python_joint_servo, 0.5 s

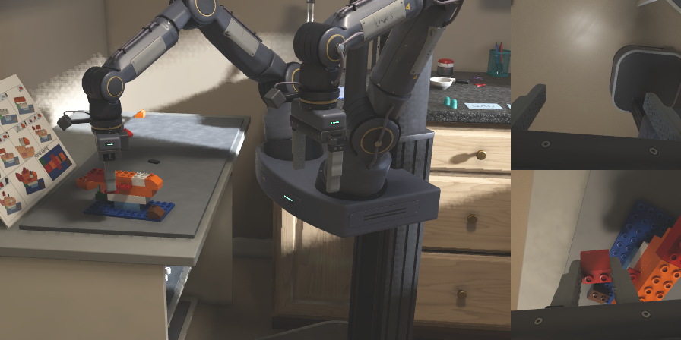R joints -21 55 -4 68 -18 64 35, 572 -43 109, 0 0 -100, -13 -99 0, 30. L joints -16 -9 -35 111 -26 72 -12, 301 391 241, 0 0 -100, 0 -100 0, 110. Torso joints 503. Base. Camera 833 1307 632, -39 -85 -34, -91 41 1
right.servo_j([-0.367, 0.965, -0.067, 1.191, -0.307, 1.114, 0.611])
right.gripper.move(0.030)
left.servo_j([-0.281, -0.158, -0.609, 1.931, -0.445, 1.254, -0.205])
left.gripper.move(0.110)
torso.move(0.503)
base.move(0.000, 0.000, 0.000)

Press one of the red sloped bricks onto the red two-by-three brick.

right.servo_j([-0.224, 0.893, 0.120, 1.183, -0.450, 1.215, -0.254])
right.gripper.move(0.000)
